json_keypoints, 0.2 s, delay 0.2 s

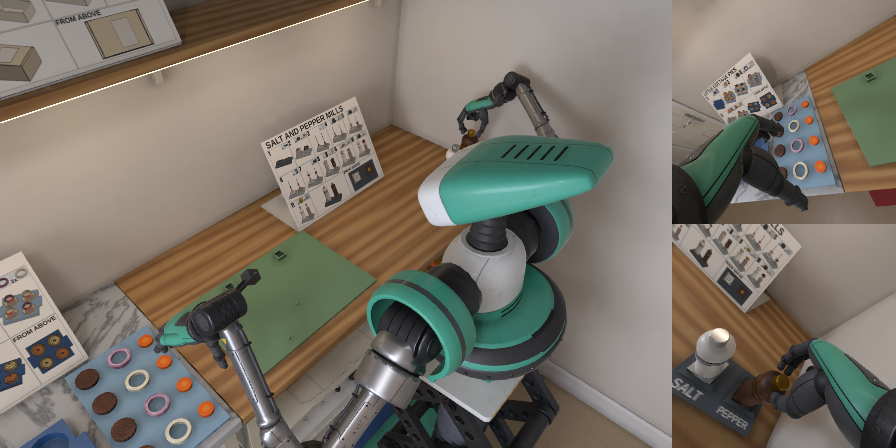R 447 -680 186, -1 0 -100, 98 19 -1, 34, tips 14 22 124, 24 71 125, 6 71 126, -10 40 66, -21 39 60. L 342 480 239, 0 0 -100, -96 -26 0, 96, tips 15 12 123, 21 -106 124, 4 -106 125, -13 -107 122, -28 -104 102. Base. Camera -231 702 1037, 52 -55 -65, -73 -69 0
{"right": {"points": [447.8, -680.7, 306.4, 420.3, -685.7, 186.6, 473.2, -675.2, 186.2], "thumb": [14.5, 22.3, 124.2], "index": [23.6, 71.5, 125.0], "middle": [6.2, 71.0, 125.6], "ring": [-9.9, 40.4, 65.9], "little": [-21.5, 38.9, 59.6]}, "left": {"points": [342.0, 480.4, 358.8, 286.3, 464.6, 238.8, 398.1, 495.4, 238.9], "thumb": [15.1, 12.0, 123.1], "index": [21.1, -105.7, 124.2], "middle": [4.0, -106.2, 125.3], "ring": [-12.5, -106.9, 121.5], "little": [-28.1, -104.4, 102.2]}, "base": [0.0, 0.0, 0.000]}

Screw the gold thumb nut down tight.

{"right": {"points": [447.7, -680.8, 306.5, 427.1, -684.4, 186.7, 466.3, -676.7, 186.4], "thumb": [15.1, 29.8, 124.2], "index": [23.6, 63.5, 125.1], "middle": [6.2, 62.6, 124.9], "ring": [-9.9, 40.4, 66.0], "little": [-20.9, 39.0, 58.9]}, "left": {"points": [342.0, 480.4, 358.9, 286.2, 464.7, 238.8, 398.1, 495.4, 238.9]}}
